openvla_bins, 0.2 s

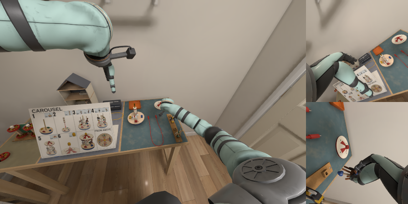R 142 41 808, 52 48 71, -25 -71 66, 6, tips 13 30 104, 17 48 105, 3 48 105. L -156 -69 385, -2 78 63, 40 58 -71, 81, tips 13 10 103, 18 -89 104, 3 -90 105. Base. Camera 653, 2 -78 -63

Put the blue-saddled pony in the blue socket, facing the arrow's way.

118 129 127 126 114 117 0 128 128 128 128 128 128 128 128 128 128 128 128 128 128 128 255 128 128 128 128 128 128 128 128 128 128 128 128
